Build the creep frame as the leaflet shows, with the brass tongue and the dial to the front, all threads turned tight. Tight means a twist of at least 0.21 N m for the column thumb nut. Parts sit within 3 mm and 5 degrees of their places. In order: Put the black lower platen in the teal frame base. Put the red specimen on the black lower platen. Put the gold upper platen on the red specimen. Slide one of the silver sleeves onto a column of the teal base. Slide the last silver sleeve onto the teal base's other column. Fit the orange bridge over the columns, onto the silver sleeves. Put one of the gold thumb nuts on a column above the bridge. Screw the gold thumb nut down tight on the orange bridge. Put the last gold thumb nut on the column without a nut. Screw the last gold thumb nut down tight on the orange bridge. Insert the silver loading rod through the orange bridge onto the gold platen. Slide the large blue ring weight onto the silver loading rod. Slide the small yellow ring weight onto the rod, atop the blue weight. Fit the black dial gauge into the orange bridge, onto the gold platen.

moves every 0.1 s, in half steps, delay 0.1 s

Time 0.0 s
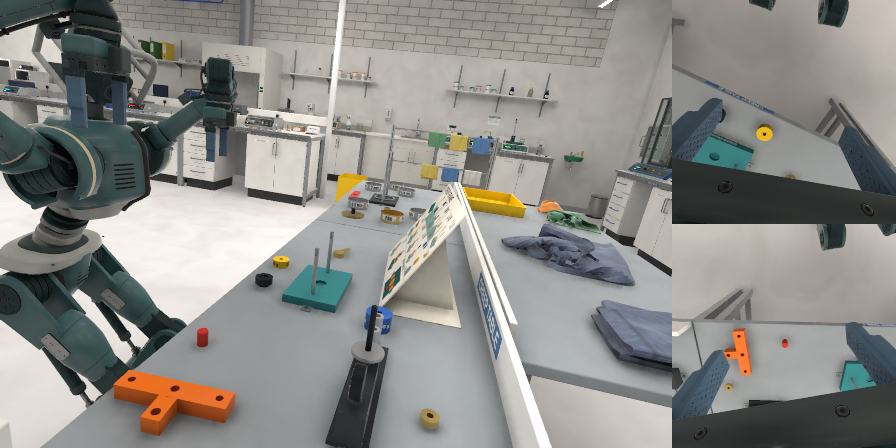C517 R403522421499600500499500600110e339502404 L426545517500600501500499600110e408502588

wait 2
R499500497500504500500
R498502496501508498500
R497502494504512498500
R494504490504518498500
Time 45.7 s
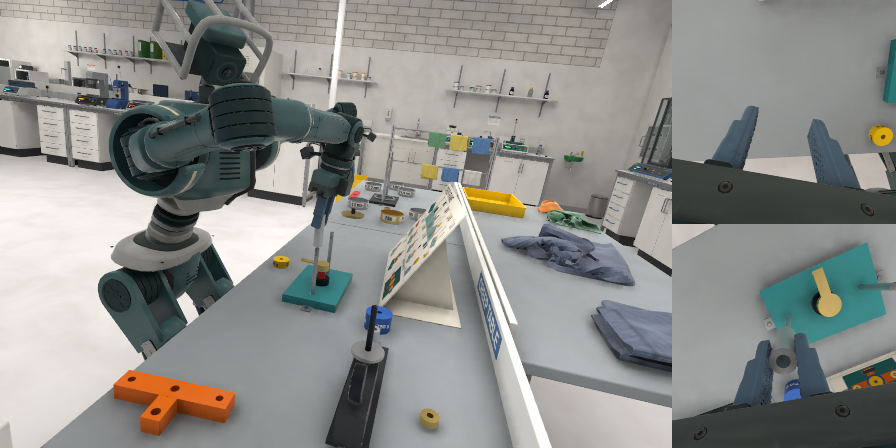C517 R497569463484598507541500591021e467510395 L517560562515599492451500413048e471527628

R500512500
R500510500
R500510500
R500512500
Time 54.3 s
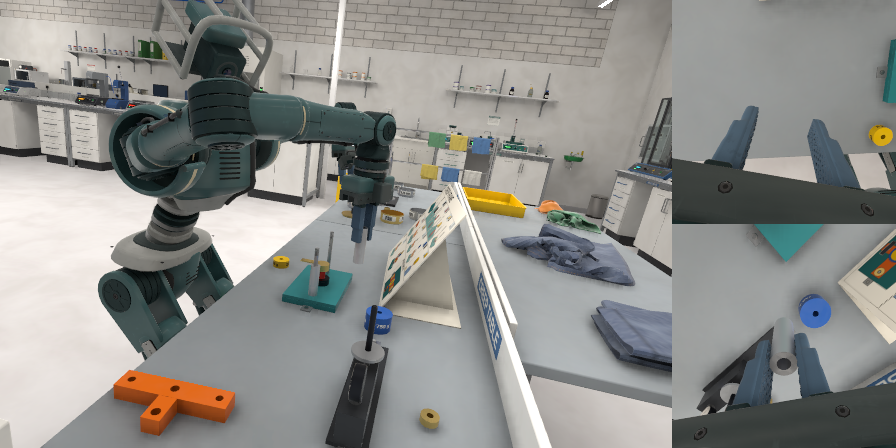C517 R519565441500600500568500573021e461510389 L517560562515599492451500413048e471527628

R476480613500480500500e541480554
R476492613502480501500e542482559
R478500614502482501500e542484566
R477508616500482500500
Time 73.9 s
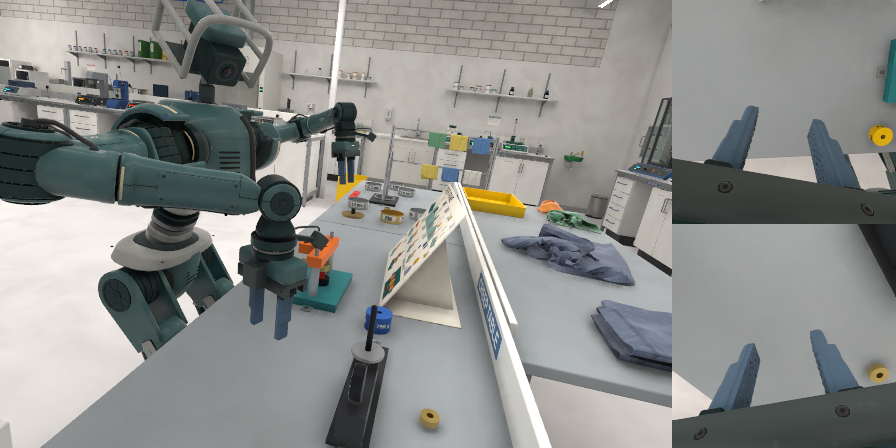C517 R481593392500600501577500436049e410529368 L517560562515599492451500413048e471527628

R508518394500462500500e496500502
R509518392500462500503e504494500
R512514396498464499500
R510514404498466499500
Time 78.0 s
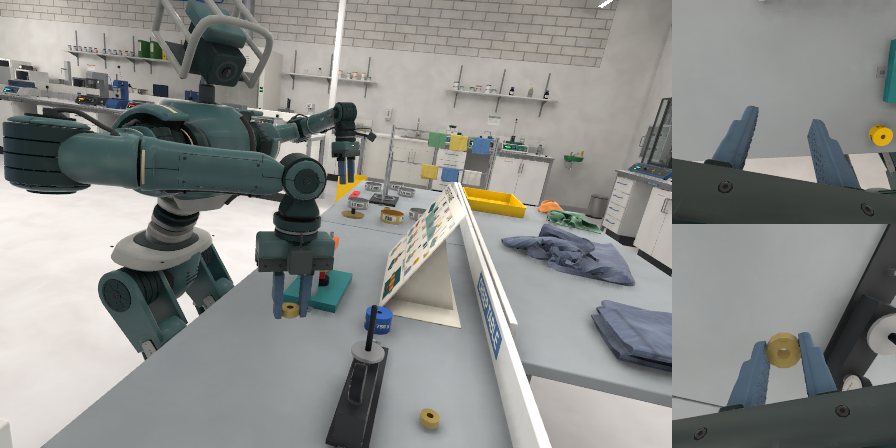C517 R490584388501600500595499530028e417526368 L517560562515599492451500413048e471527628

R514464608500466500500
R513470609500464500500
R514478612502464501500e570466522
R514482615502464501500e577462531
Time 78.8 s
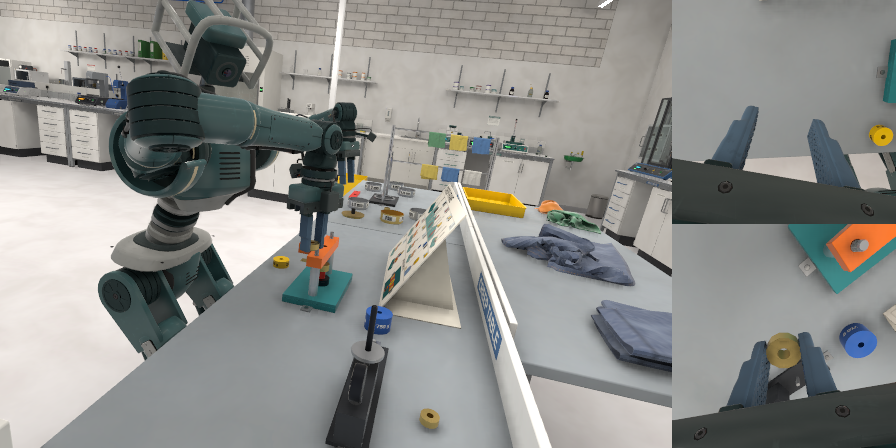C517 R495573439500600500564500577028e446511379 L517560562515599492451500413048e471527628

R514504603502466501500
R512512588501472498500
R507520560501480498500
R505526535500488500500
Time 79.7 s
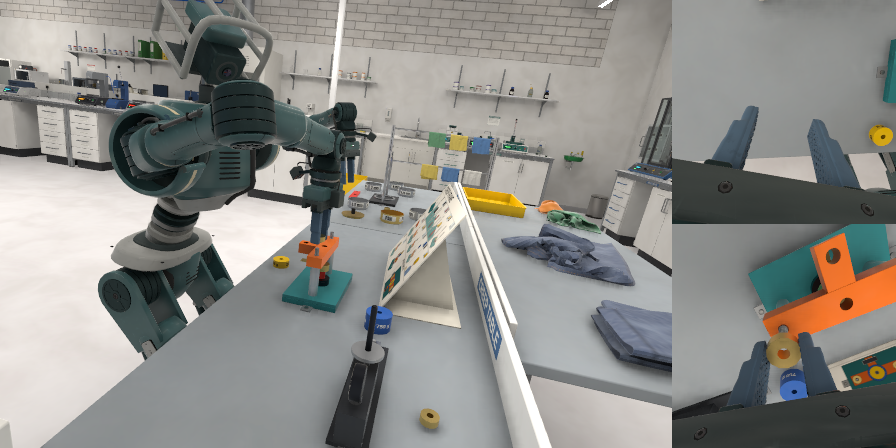C517 R498578463500600500541500591028e467510395 L517560562515599492451500413048e471527628

R498508499
R497512501
R499512502502500501500
R500510500
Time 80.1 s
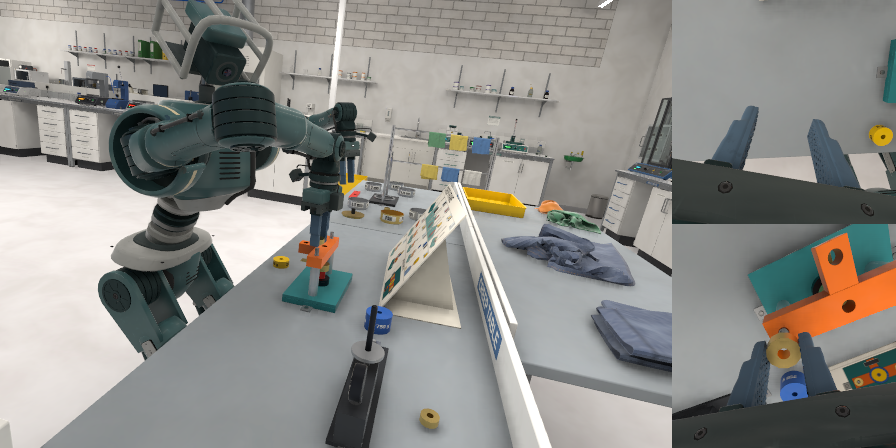C517 R498580463500600500541500591028e468510395 L517560562515599492451500413048e471527628

R500510500
R500512500
R500512500
R500512500
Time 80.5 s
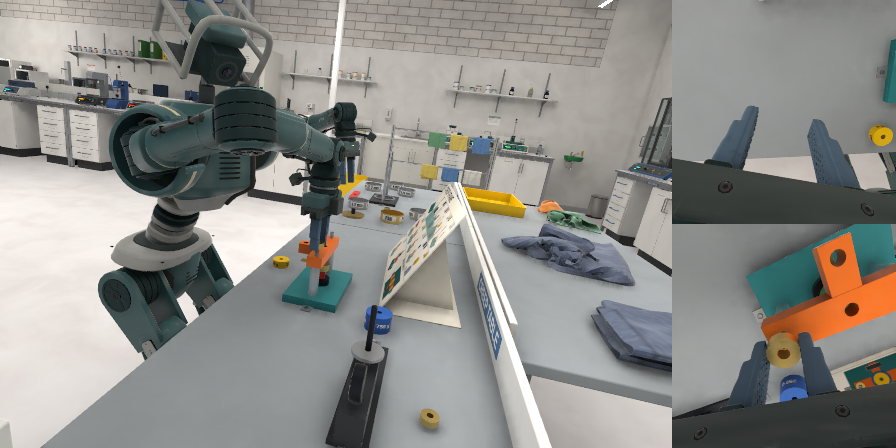C517 R498582463500600501541500591028e468512395 L517560562515599492451500413048e471527628

R500510500
R500510500
R500512500
R500510500
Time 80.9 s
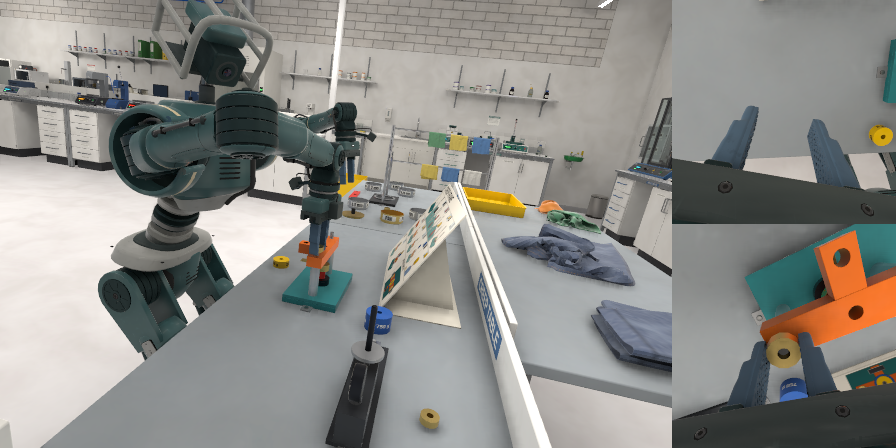C517 R498584463500600501541500591028e468513395 L517560562515599492451500413048e471527628

R500500500
hold
hold
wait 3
R500500500500546500500
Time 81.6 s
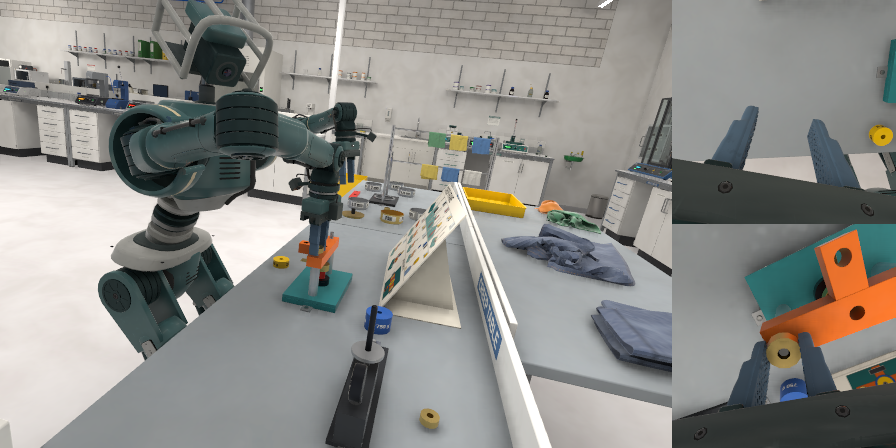C517 R498585463500600501541500591028e469513395 L517560562515599492451500413048e471527628

R500500500500592500500
R499500502500608500500e499484506
R499500502500608500500
R501500503502612501500
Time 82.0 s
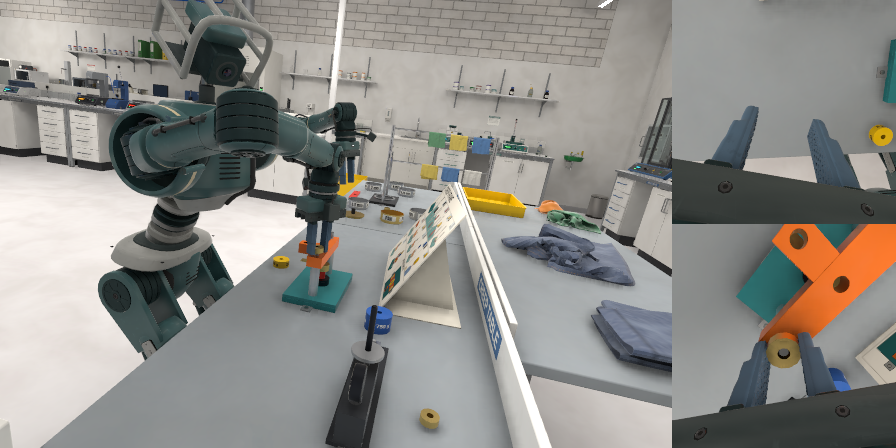C517 R498585463500600500582500558027e468512396 L517560562515599492451500413048e471527628

R501500503502612501500e499482506
R501500503500610500500
R501500503500612500500
R501500503502610501500e498482508
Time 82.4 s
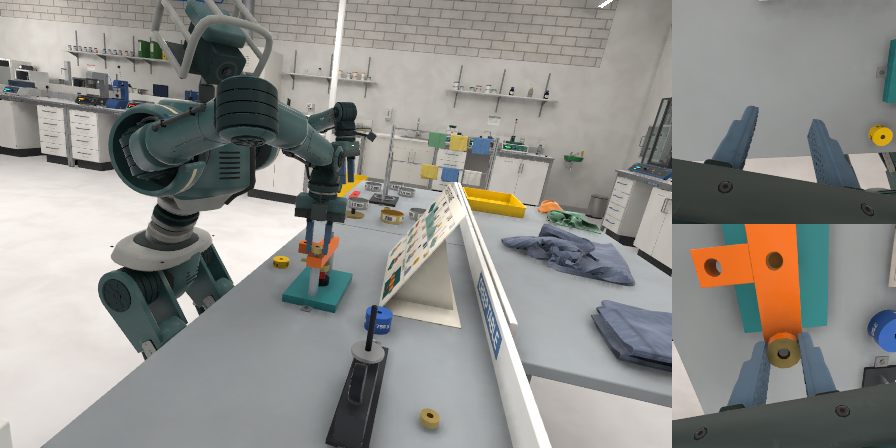C517 R498585463500600500598500479027e468508397 L517560562515599492451500413048e471527628

R501500503502610501500
R501500503500612500500
R502500501500612500500e497478510
R502500501502612501500
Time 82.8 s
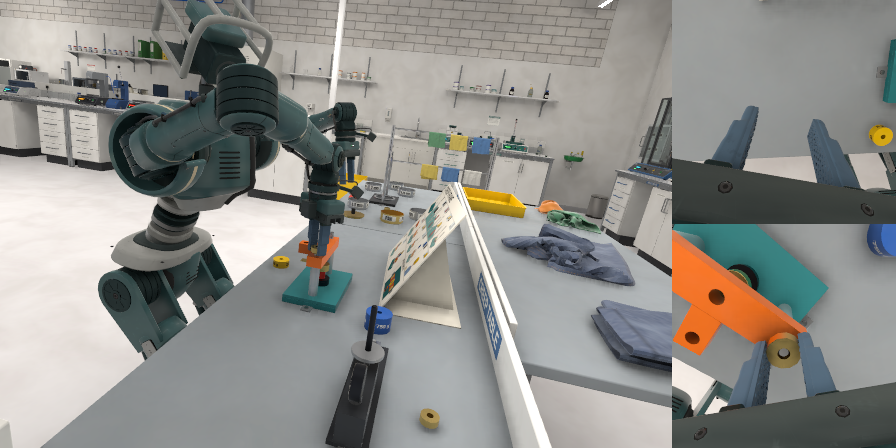C517 R498585463500600500551500414027e468504399 L517560562515599492451500413048e471527628

R502500501500610500500
R503500502501610498500e496476514
R503500502501610498500
R502500501500610500500
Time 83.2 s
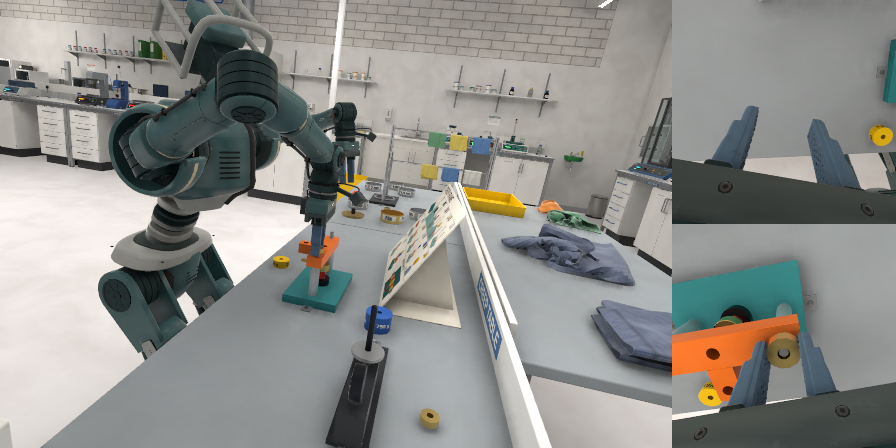C517 R497585463499600500471500404027e467499401 L517560562515599492451500413048e471527628

R502498501500612500500e494472518
R502498501501610498500
R502498501501610498500
R502498501502612501500
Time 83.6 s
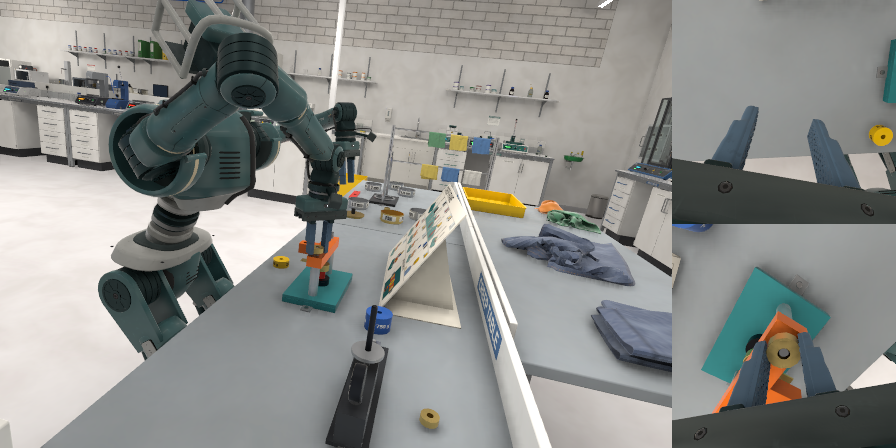C517 R498585463500600500410500456027e466494405 L517560562515599492451500413048e471527628

R502500501500602500512e492470525
R502500501500564500500
R502498501500524500500
R500500500
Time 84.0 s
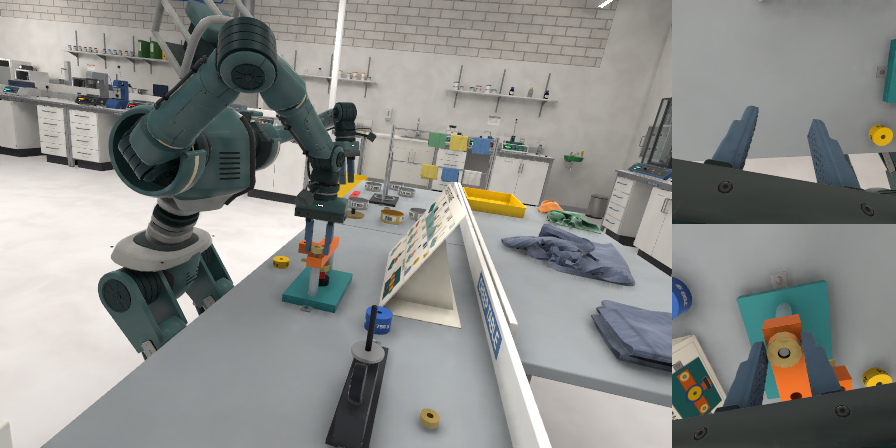C517 R498585463500600500402500520032e465489409 L517560562515599492451500413048e471527628

R498500499500500500500
hold
R500500500
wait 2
R500500500500452500500
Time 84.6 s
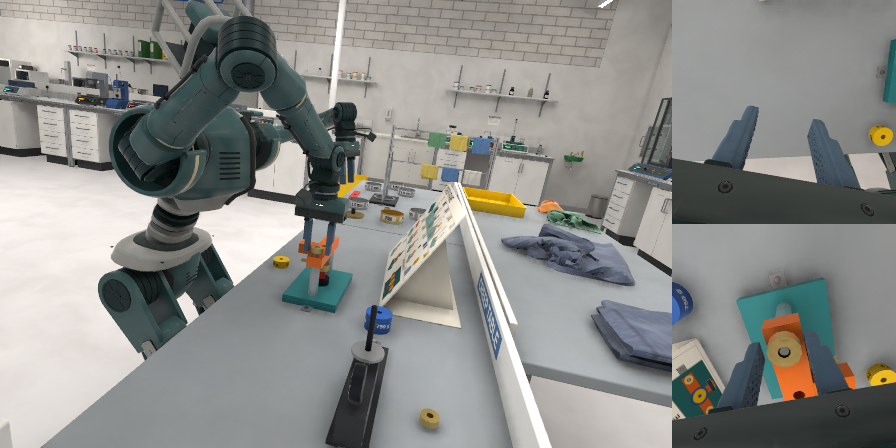C517 R498585463500600500403500525039e464488409 L517560562515599492451500413048e471527628

R500500500500404500500
R500502500500384500500
R500500500500384500500
R500500500500382500500
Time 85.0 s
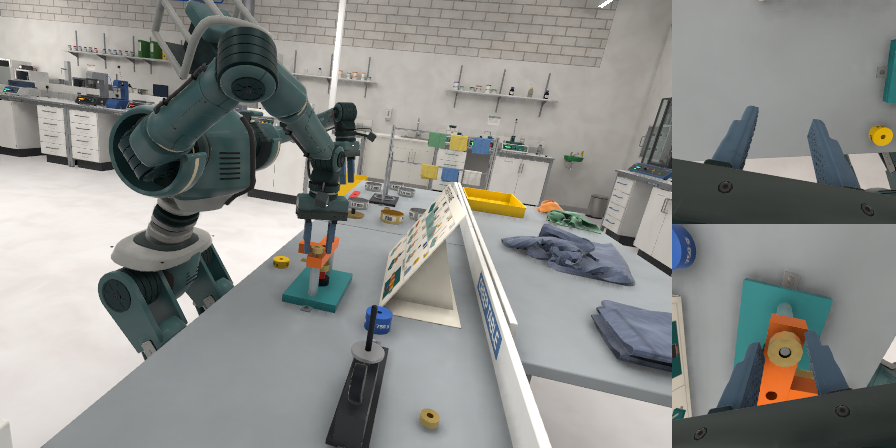C517 R498585463499600500405499469039e466493405 L517560562515599492451500413048e471527628

R500500500500384500500e505522484
R500500500500382500500
R500500500501382498500
R501502498501384498500
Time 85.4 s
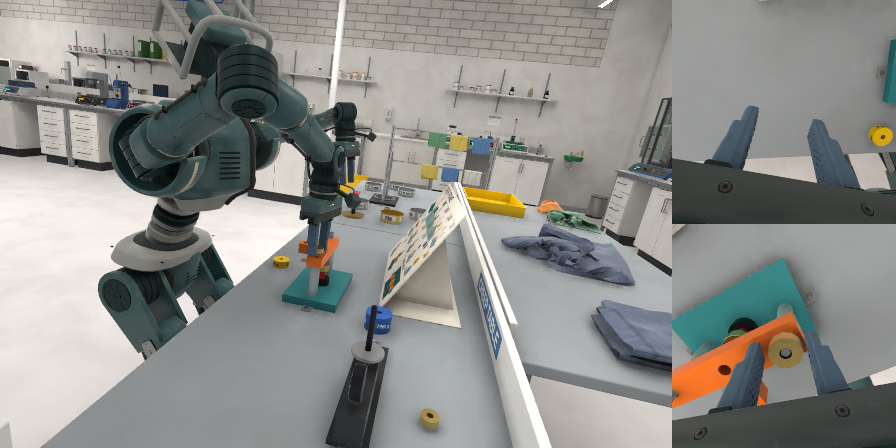C517 R498585463499600500463500407039e467499402 L517560562515599492451500413048e471527628

R498500499498384499500e503520490
R500500500498382499500
R500500500500382500500
R500500500500382500500e502518492
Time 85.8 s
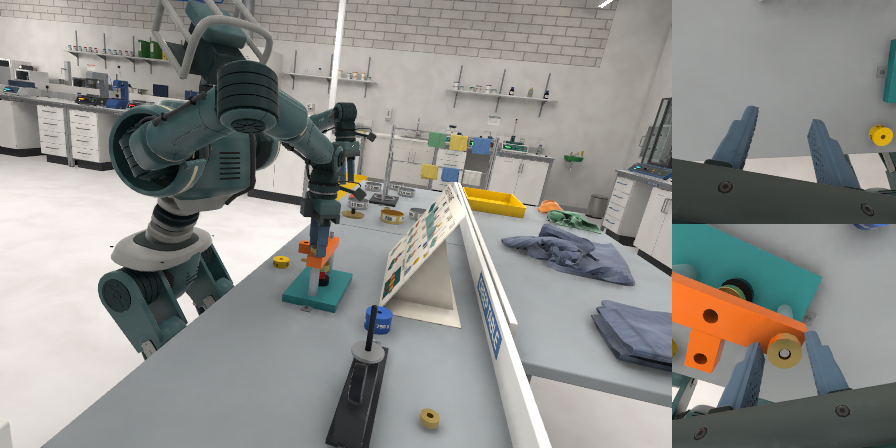C517 R498585463500600500547500412039e468504399 L517560562515599492451500413048e471527628

R500500500500382500500
R500500500500384500500
R500502500500384500500e503516495
R500500500500382500500
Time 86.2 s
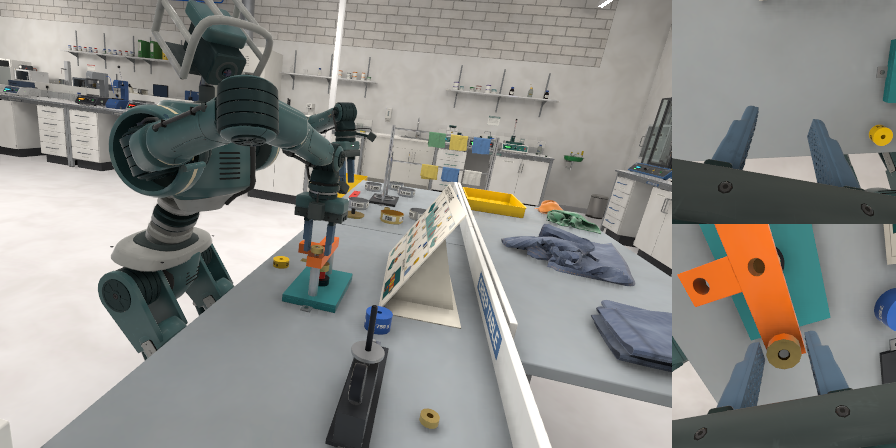C517 R498585463500600500595500469039e468509397 L517560562515599492451500413048e471527628

R500500500500382500500
R500500500500382500500e502514497
R500500500500382500500
R500500500500382500500
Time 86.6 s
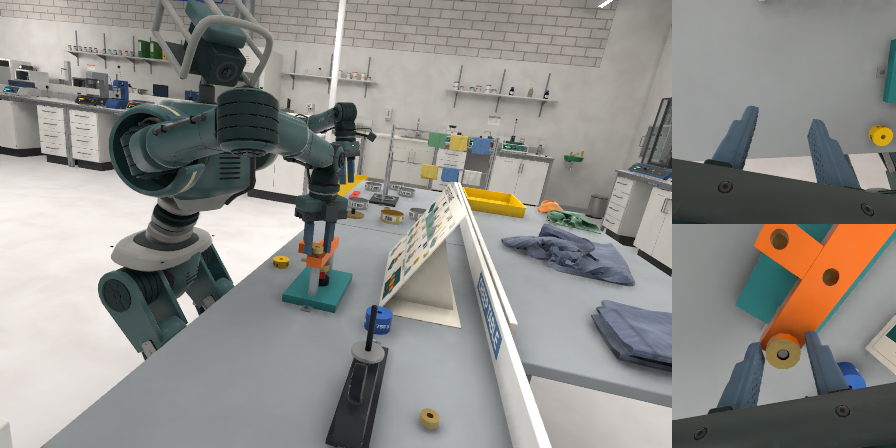C517 R498585463499600500579500562039e469512396 L517560562515599492451500413048e471527628

R501502498500382500500e500512493
R500500500500384500500
R500500500498382499500
R500500500500382500500
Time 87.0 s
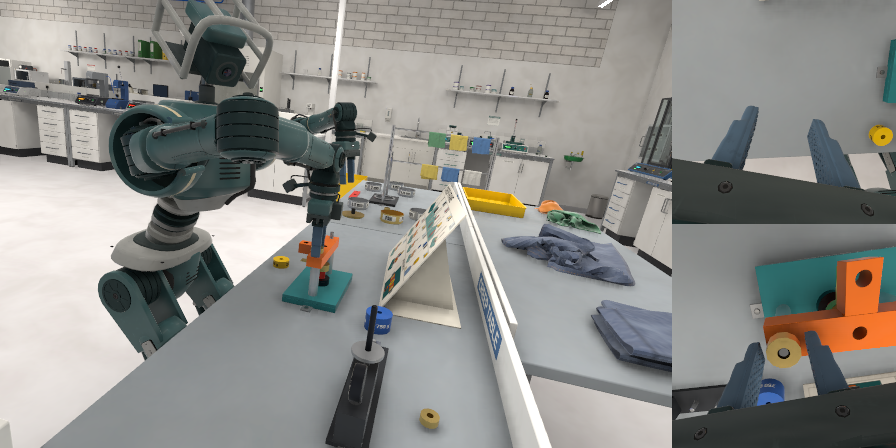C517 R498585463499600500504500600039e469515395 L517560562515599492451500413048e471527628

R498500499500392500483e499506497
R500500500500430500500
hold
hold
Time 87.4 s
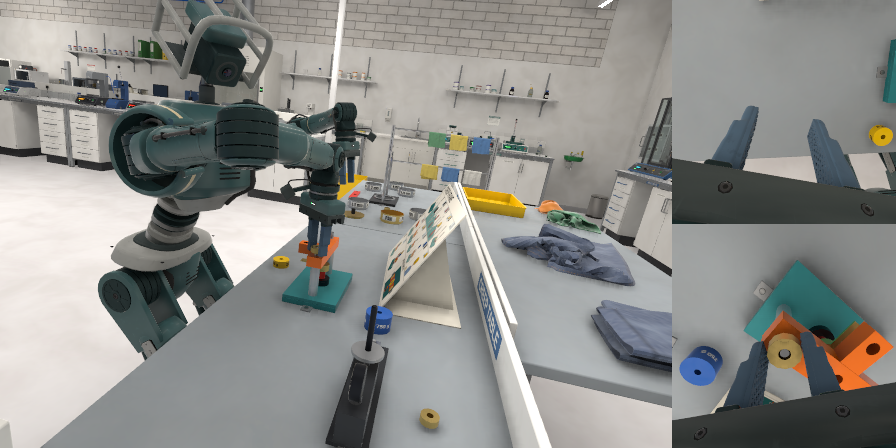C517 R498585463499600500438499579032e469517394 L517560562515599492451500413048e471527628

R500500500500508500500
R500500500500548500500
R500500500500592500500
R500500500500614500500
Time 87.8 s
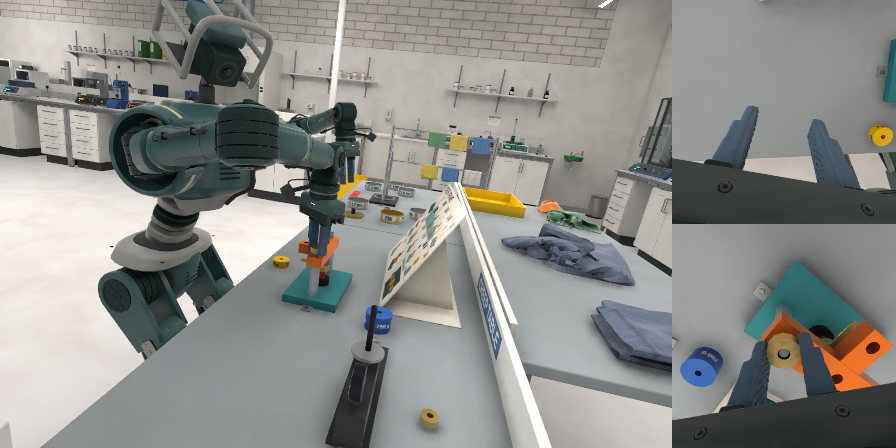C517 R498585463499600500439499579027e469517394 L517560562515599492451500413048e471527628

R500500500500616500500e498484503
R500500500500616500500
R500500500500618500500
R500500500500618500500e499484506
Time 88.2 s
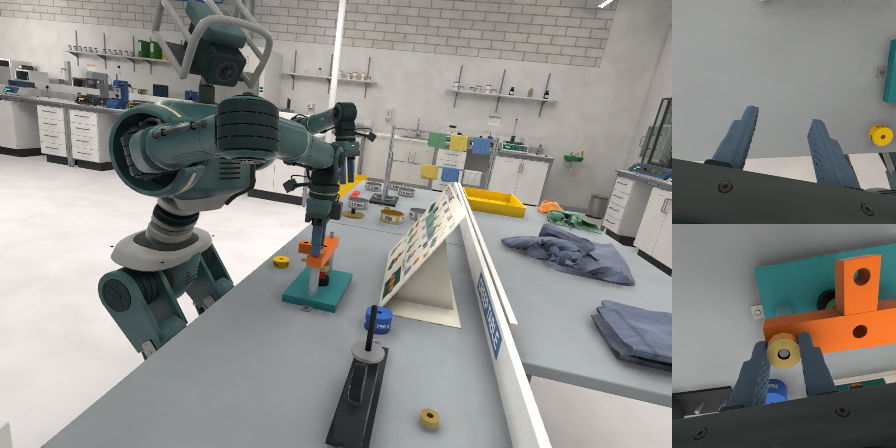C517 R498585463499600500518500598027e469514395 L517560562515599492451500413048e471527628

R502500501500616500500
R502500501500616500500
R502500501500618500500e499482506
R502500501500618500500
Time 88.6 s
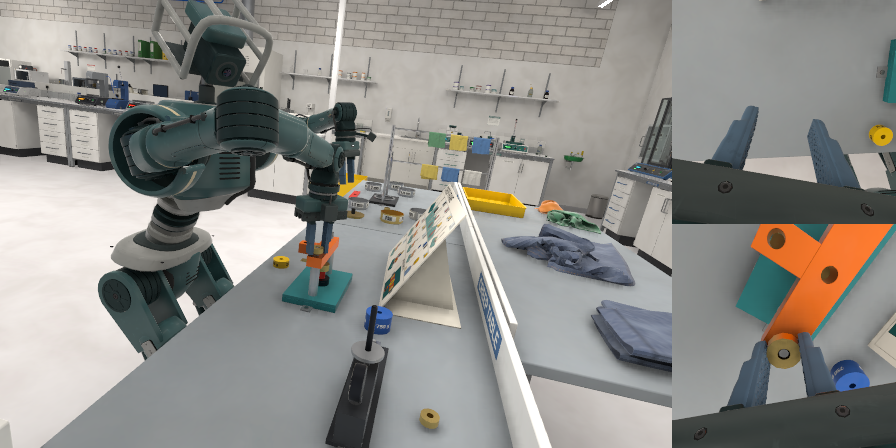C517 R498585463499600500587500550027e469512396 L517560562515599492451500413048e471527628

R502500501500618500500
R502500501500618500500e498480508
R502500501500618500500
R502500501500618500500
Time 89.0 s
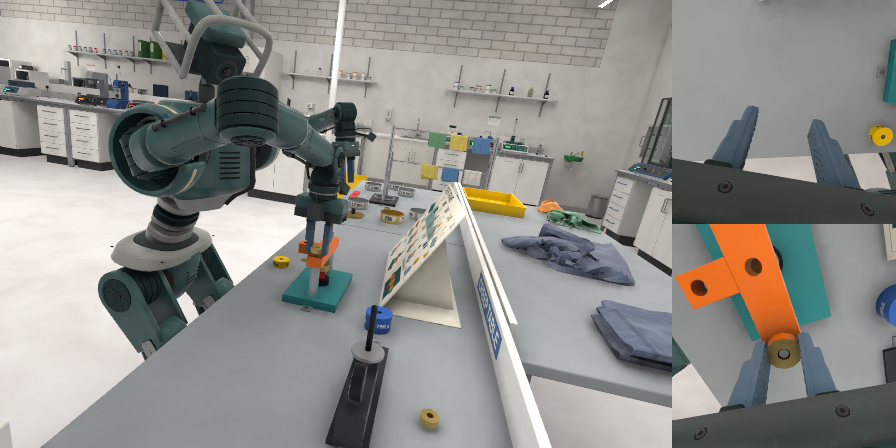C517 R498585463499600500594501466027e468508397 L517560562515599492451500413048e471527628

R502500501500616500500e497478510
R502500501500616500500
R502500501500618500500
R502500501500616500500e498476515
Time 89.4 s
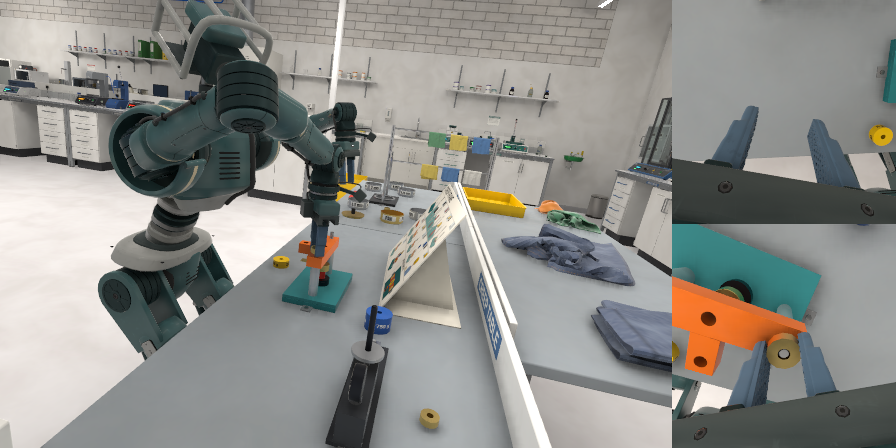C517 R498585463499600500523500403027e467503399 L517560562515599492451500413048e471527628

R502500501500616500500
R501500503501618498500
R501500503501618498500e494472518
R501500503502618501500
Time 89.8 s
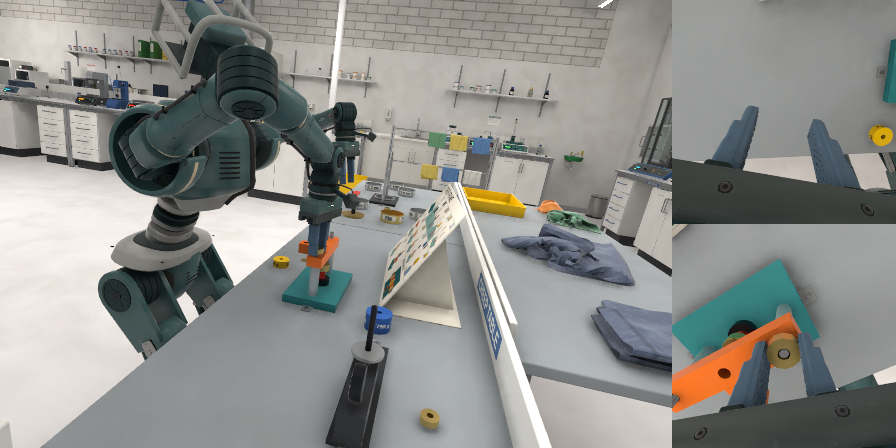C517 R498585463499600500450500414027e467498402 L517560562515599492451500413048e471527628

R501500503502616501500
R501500503500616500500
R501500503500608500512e493468524
R501500503501570498500
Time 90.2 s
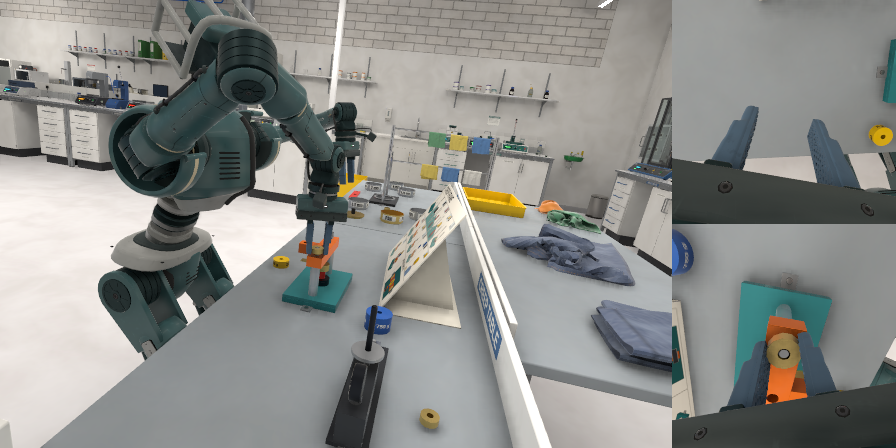C517 R498585463499600500401499483027e466492406 L517560562515599492451500413048e471527628

hold
hold
hold
hold
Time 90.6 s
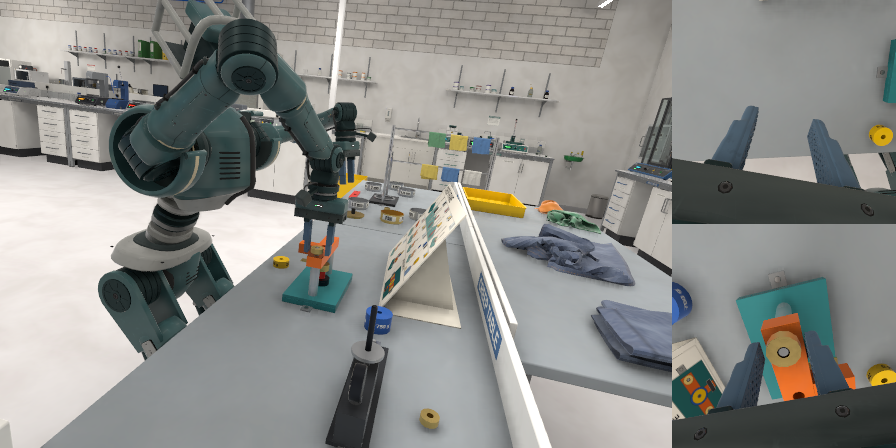C517 R498585463500600500403500525039e465489409 L517560562515599492451500413048e471527628

R500500500500452500500
R500500500500404500500
R501500498500384500500
R501500498500382500500
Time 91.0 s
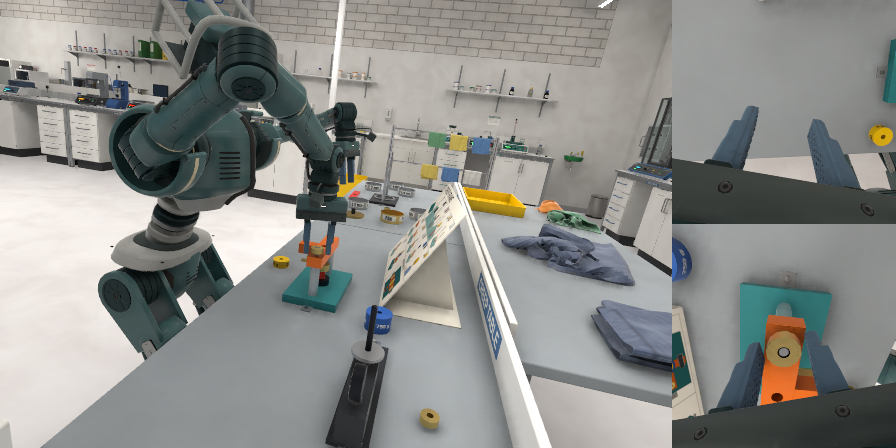C517 R498585463500600500402500480039e465492406 L517560562515599492451500413048e471527628

R500500500500382500500e505524484
R500500500498384499500
R500500500498382499500
R500502500500382500500
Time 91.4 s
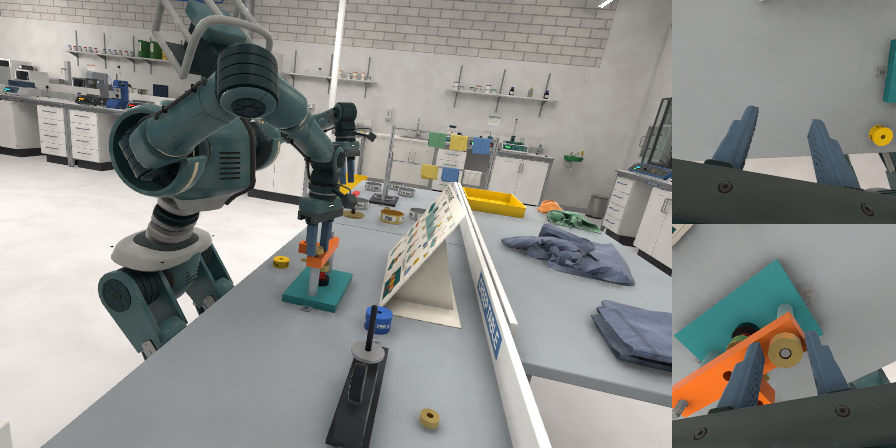C517 R498585463500600500443500418039e467498402 L517560562515599492451500413048e471527628

R500500500500384500500
R500500500500382500500e503520490
R500500500500380500500
R500500500500382500500
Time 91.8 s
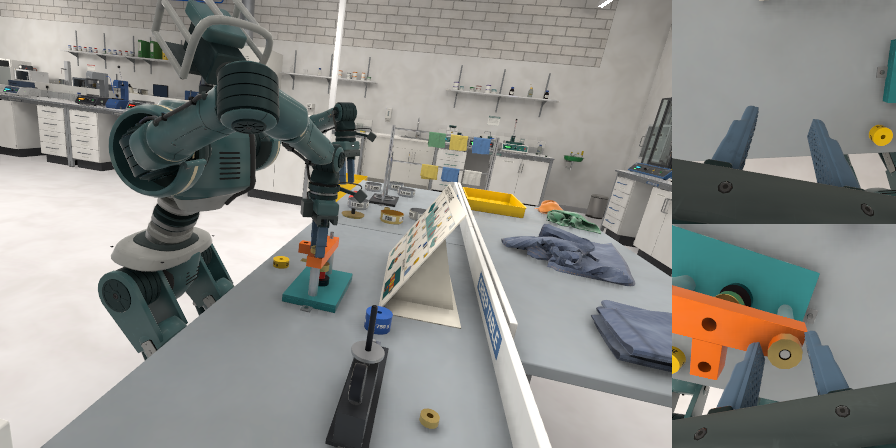C517 R498585463499600500527500404039e468504399 L517560562515599492451500413048e471527628

R500500500500384500500e502518492
R500502500500382500500
R500500500500382500500
R500500500500382500500e501514491
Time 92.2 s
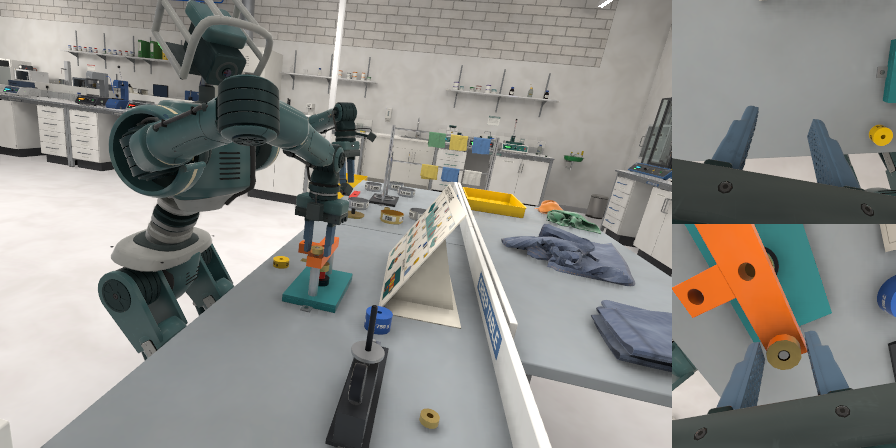C517 R498585463499600500595501469039e468508397 L517560562515599492451500413048e471527628

R499500497501382498500
R500500500500380500500
R500500500500382500500e502514497
R500500500500384500500
